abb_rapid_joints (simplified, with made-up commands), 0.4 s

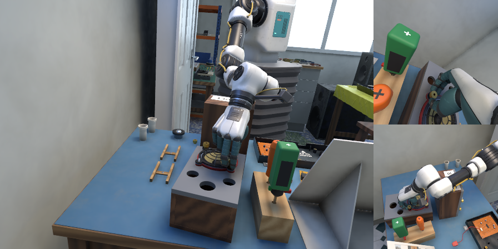R joints 33 31 59 1 -67 43, 537 -576 139, -1 0 -100, 58 -81 0, 13, tips 15 34 123, 24 63 124, 6 62 124, -10 42 56, -22 42 51. Torso joints 440. Base. Camera 987 -962 456, -82 45 -36, 46 89 7
MoveAbsJ [33.3,30.5,58.8,0.8,-67.2,42.7], v10, fine, tool0;
g_MoveTo 13.4;
Set_thumb [15.2,33.7,123.0];
Set_index [23.9,62.5,124.5];
Set_middle [5.9,61.7,123.7];
Set_ring [-9.8,42.5,56.2];
Set_little [-22.0,41.8,51.1];
Set_torso [439.7];
Set_base [0.0,0.0,0.0];

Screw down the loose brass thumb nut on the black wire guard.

MoveAbsJ [31.9,39.8,59.3,38.6,-60.3,-9.3], v400, fine, tool0;
g_MoveTo 12.1;
Set_thumb [14.8,34.7,122.7];
Set_index [24.1,61.3,124.7];
Set_middle [5.9,60.6,123.6];
Set_ring [-10.0,41.8,56.4];
Set_little [-21.6,41.8,51.1];
Set_base [0.0,0.1,0.0];
